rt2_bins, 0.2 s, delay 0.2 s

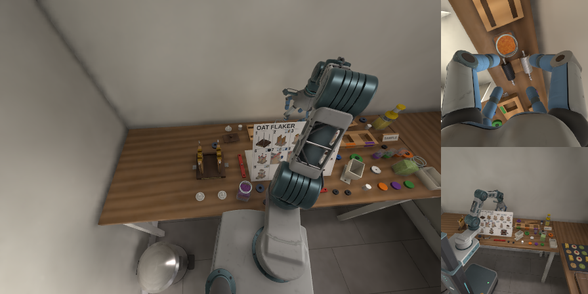R 686 -94 186, 20 5 -98, 65 -75 9, 78, tips 0 -49 157, 48 0 158, 0 48 158, -48 0 158. Base. Head 10 55. Camera 11 176 767, 56 10 -82, 17 -98 0

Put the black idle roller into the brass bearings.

0 129 114 107 135 129 101 131 128 128 128 128 128 128 128 128 128 128 128 128 128 128 128 128 128
